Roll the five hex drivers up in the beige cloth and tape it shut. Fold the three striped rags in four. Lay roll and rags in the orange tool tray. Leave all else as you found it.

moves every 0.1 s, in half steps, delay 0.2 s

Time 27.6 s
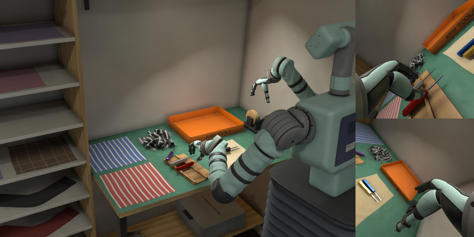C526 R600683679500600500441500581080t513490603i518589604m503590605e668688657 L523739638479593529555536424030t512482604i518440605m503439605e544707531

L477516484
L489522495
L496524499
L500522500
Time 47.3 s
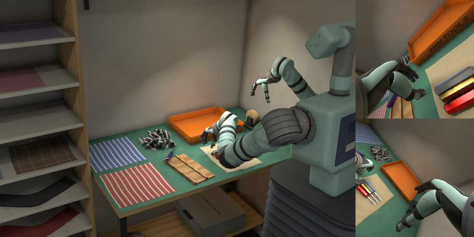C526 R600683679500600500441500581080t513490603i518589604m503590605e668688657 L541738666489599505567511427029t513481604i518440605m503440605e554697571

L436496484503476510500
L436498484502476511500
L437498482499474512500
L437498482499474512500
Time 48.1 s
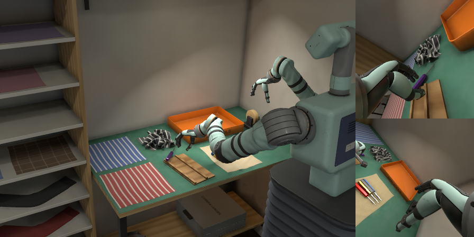C526 R600683679500600500441500581080t513490603i518589604m503590605e668688657 L509739658472596499588525460029t513481604i518440605m503440605e551691576

L463508491498486506500
L476512495499492504500
L488516496500496503500
L495512497
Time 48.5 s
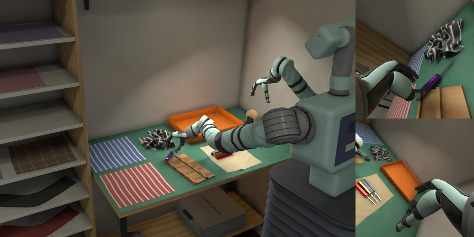C526 R600683679500600500441500581080t513490603i518589604m503590605e668688657 L499741656467594494591530472029t513481604i518440605m503440605e553684583

L498506496
hold
L502496494
hold
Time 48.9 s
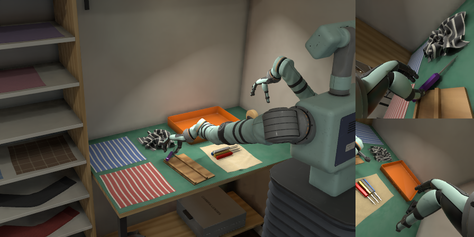C526 R600683679500600500441500581080t513490603i518589604m503590605e668688657 L497744657467594494591531473029t513481604i518440605m503440605e556680587

L502496494
hold
hold
hold
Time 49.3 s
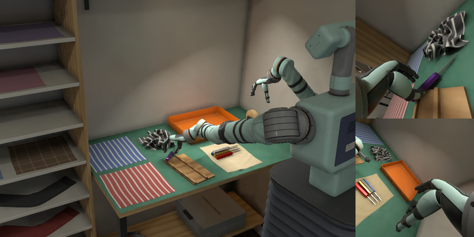C526 R600683679500600500441500581080t513490603i518589604m503590605e668688657 L497745657467594494591530473029t513481604i518440605m503440605e556680587

hold
L502496494
L502498494
L502500494
L503500492
hold
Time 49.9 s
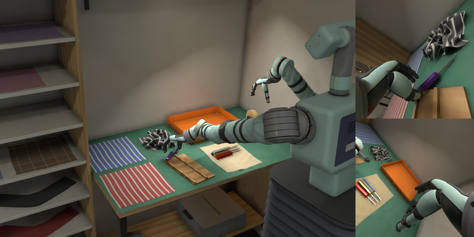C526 R600683679500600500441500581080t513490603i518589604m503590605e668688657 L497745656467594494591530473029t513481604i518440605m503440605e557679589

L502496494
hold
hold
hold
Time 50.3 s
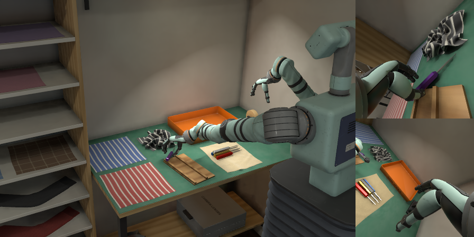C526 R600683679500600500441500581080t513490603i518589604m503590605e668688657 L497746656467594494591530473029t513481604i518440605m503440605e558679589

hold
R501498498e505496506 L502494494e486514488
R501504498e519488521 L502492494e474532474
R500512497e530482531 Le469542471
R500520497e529484535 Le471548472
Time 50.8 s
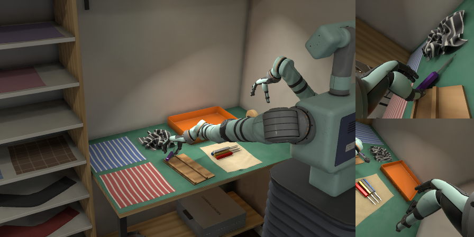C526 R600683679500600500441500581080t513490603i518589604m503590605e671687659 L498746656467594494591531473029t513481604i518440605m503440605e555682586

R501498498 L503498500
hold
hold
hold
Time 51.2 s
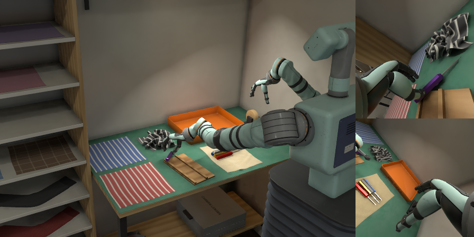C526 R600685679500600500441500581080t513490603i518589604m503590605e672687660 L497745656467594494591530473029t513481604i518440605m503440605e554684585

hold
hold
L503494495
Le492490501
hold
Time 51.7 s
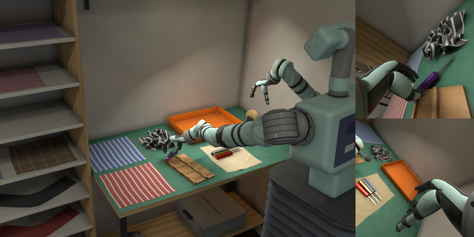C526 R600685679500600500441500581080t513490603i518589604m503590605e672687660 L497745656467594494591530473029t513481604i518440605m503440605e553684585

Le490482507
hold
Le494482508
Le495478511
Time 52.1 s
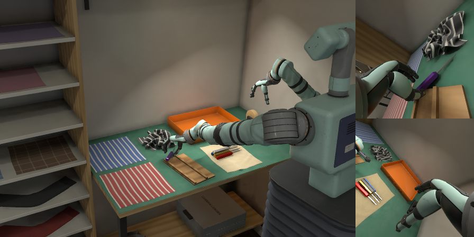C526 R600685679500600500441500581080t513490603i518589604m503590605e672687660 L497745656466594494591531473029t513481604i518440605m503440605e551682585

hold
L503496495e506490509
L503500495e510494510
L501502496
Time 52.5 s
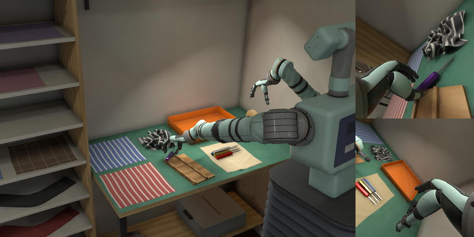C526 R600685679500600500441500581080t513490603i518589604m503590605e672687660 L498745656467594494591531473029t513481604i518440605m503440605e550678586

L501504496
L503504495
L505504493
L503502492
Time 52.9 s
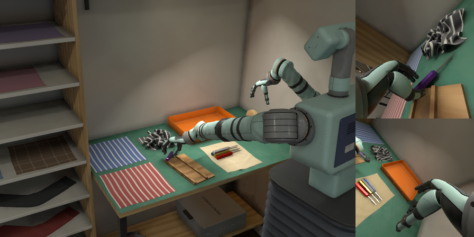C526 R600685679500600500441500581080t513490603i518589604m503590605e672687660 L497747656467594494591530473029t513481604i518440605m503440605e554678589

L502498494502500501500
hold
hold
hold
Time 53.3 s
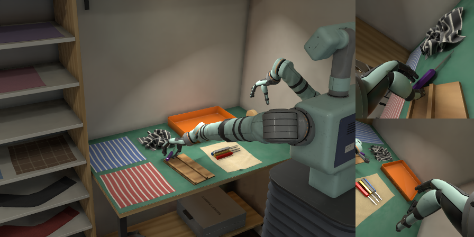C526 R600685679500600500441500581080t513490603i518589604m503590605e672687660 L497748656466594495591531473029t513481604i518440605m503440605e556679589

hold
Lt500498500i500502500m500502500
Lt500493500i500508500m500508500
Lt500498500i500503500m500501500
Lt501493499i500504499m500502499
L503494495t500498500i500504500m500504500
Lt500497500
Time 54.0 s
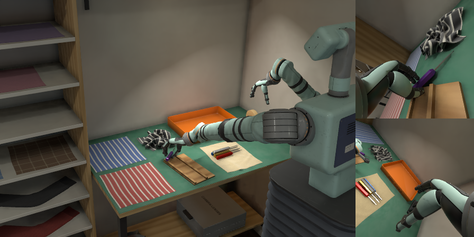C526 R600685679500600500441500581080t513490603i518589604m503590605e672687660 L497748656466594495591531473020t513477604i518445605m503443605e556679589

Li500504500m500505500
Lt500497501i500499500
Lt500495499i500504499m500502499
Lt501488496i500509497m500504498
Lt502483493i499513495m500506497
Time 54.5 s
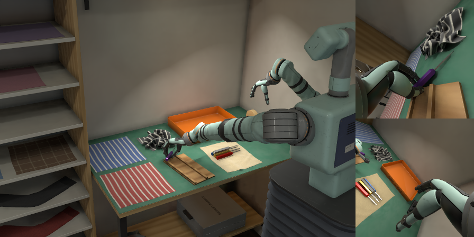C526 R600685679500600500441500581080t513490603i518589604m503590605e672687660 L497748656466594495591531473014t513475605i518447605m503448606e556679589

Li499511496
Lt501485495i499511496m500506498
Lt501491498i500507498m501504499
Lt500497499i500504499m501502499
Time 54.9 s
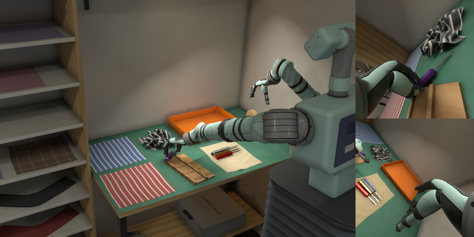C526 R600685679500600500441500581080t513490603i518589604m503590605e672687660 L497748656467594495591531473010t513472603i517450605m503449605e556679589

Lm500502499
hold
hold
R501496498e490508493
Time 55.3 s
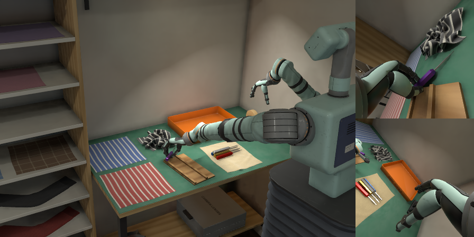C526 R600685679500600500441500581080t513490603i518589604m503590605e672687660 L497748656466594495591531473012t513474604i518450605m503449605e556679589

Re473526476
Re458538463 Lt501494499
Re452538456 Le509502504
Re461528465
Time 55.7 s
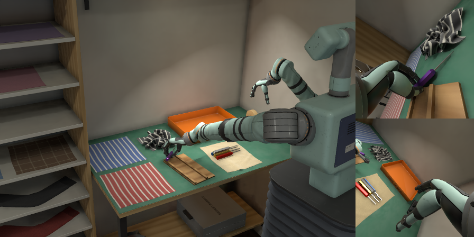C526 R600685679500600500441500581080t513490603i518589604m503590605e667692655 L497748656466594495591531473012t513474604i517450605m503449605e555679589

Le508502503
hold
hold
hold
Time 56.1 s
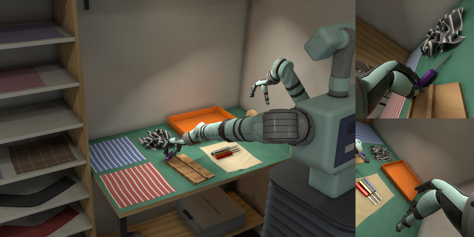C526 R600685679500600500441500581080t513490603i518589604m503590605e662695651 L497748656467594495591531473011t513473604i517450605m503449605e557679590

hold
Lt500497499i500502499m500501500
Lt500501500i500501500m500501500
Li500499500m500499500
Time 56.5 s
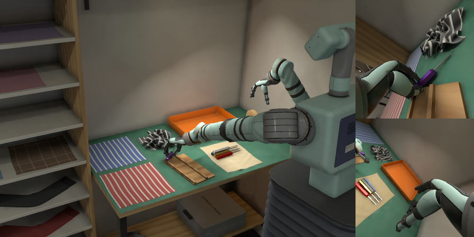C526 R600685679500600500441500581080t513490603i518589604m503590605e662695651 L497748656466594495591531473011t513473604i517450605m503449605e557679590

Lt500502500i500498500m500498500
Lt500502500i500498500m500497500
Lt500503500i500497500m500497500
hold
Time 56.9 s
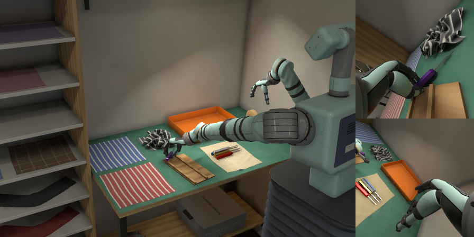C526 R600685679500600500441500581080t513490603i518589604m503590605e662695651 L497748656466594495591531473016t513476604i518447605m503447605e558679590

Lt500501500i500498500m500498500
L502496494501500498500i500498500
L501498496505500496500
L500500497508498496500
L500502497509498494500e487502494
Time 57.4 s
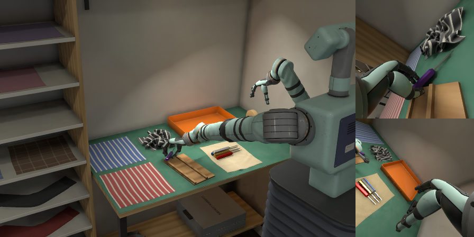C526 R600685679500600500441500581080t513490603i518589604m503590605e662695651 L497749656468595496592530474021t513477604i518444605m503444605e557679589

hold
L499500494504500498500t502502501
Le495502497
L502500494500500500500
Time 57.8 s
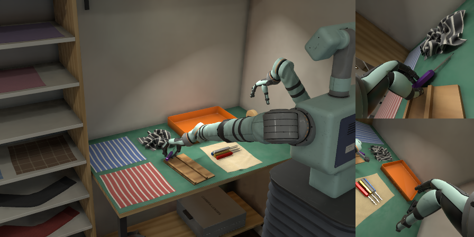C526 R600685679500600500441500581080t513490603i518589604m503590605e662695651 L497749657470596500593529476020t511477604i518444605m503444605e554679588

Lt503502501
hold
Lt503503501
Lt502497501i500504500m501505500
hold
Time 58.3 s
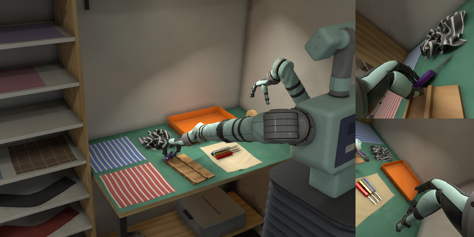C526 R600685679500600500441500581080t513490603i518589604m503590605e662695651 L497749657471596500593529476020t511476604i518444605m503444605e554679588

Lt502496500i500505500m500505500
Li500501499m500501499
Lt502490497i500505498m500503498
Lt503483494i500509497m500506497
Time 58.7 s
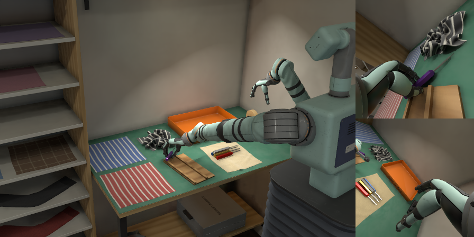C526 R600685679500600500441500581080t513490603i518589604m503590605e662695651 L497749657471596500593529476015t511474605i518447605m503447606e554679588

Lt503482493i499511496m500507497
hold
Lt502484494m501508497
hold
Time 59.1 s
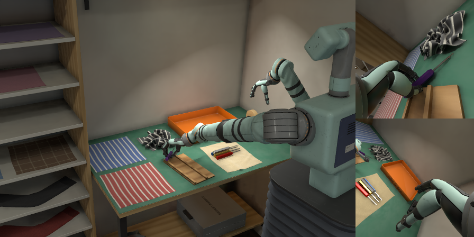C526 R600685679500600500441500581080t513490603i518589604m503590605e662695651 L497749657470596500593529476011t512471604i517448605m503447605e554679588

hold
hold
L500494493
L500492493
L502486494
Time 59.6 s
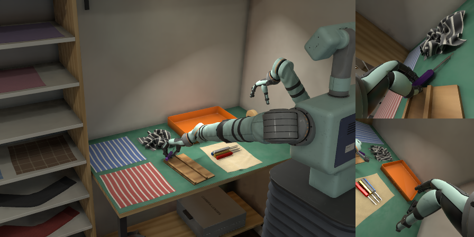C526 R600685679500600500441500581080t513490603i518589604m503590605e662695651 L497749657470595500593529476011t511471604i517448605m504447605e554679588

L503478495
L505472493
L507468493
L511466495500502500500
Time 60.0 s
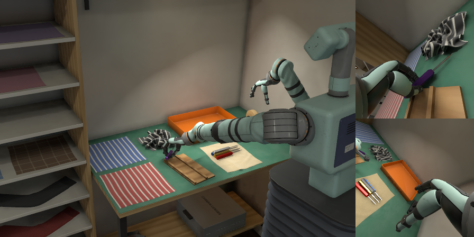C526 R600685679500600500441500581080t513490603i518589604m503590605e662695651 L497747657470595500593529476011t512471604i517448605m504447605e548678585

L515466496500504500500
L530474496502508501500e473488483
L544482500503512502500e477492484
L555490502504518501500e483498486
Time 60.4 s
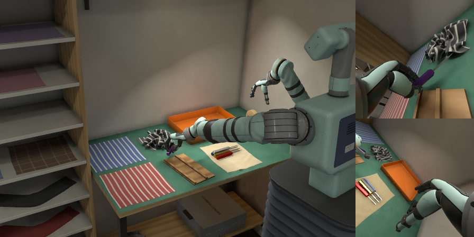C526 R600685679500600500441500581080t513490603i518589604m503590605e662695651 L500740656470595501592529474011t512471604i517448605m504447605e538675579

L561496504506522502500
L563496505506522502500
L565498505506522502500
L563496505506524502500
